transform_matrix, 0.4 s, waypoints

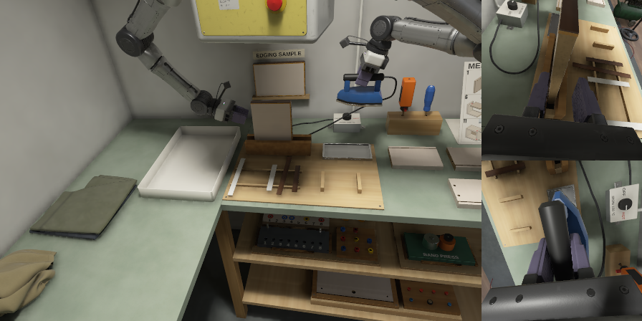R 314 -200 298, -7 34 -94, 98 21 0, 25. L 219 213 163, 19 -91 -36, -98 -20 0, 34. Base. Camera -798 -334 778, 70 41 -58, 42 -90 -13
right matrix: -0.201 0.977 -0.074 0.314 0.917 0.214 0.336 -0.200 0.344 -0.001 -0.939 0.298; gripper: 0.025
left matrix: 0.070 -0.979 0.193 0.219 -0.351 -0.205 -0.914 0.213 0.934 -0.003 -0.358 0.163; gripper: 0.034
base: 0.000 0.000 0.000

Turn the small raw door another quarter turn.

right matrix: -0.201 0.977 -0.073 0.314 0.917 0.214 0.335 -0.200 0.343 0.001 -0.939 0.300; gripper: 0.000
left matrix: 0.074 -0.977 0.198 0.237 -0.336 -0.212 -0.918 0.155 0.939 0.002 -0.344 0.142
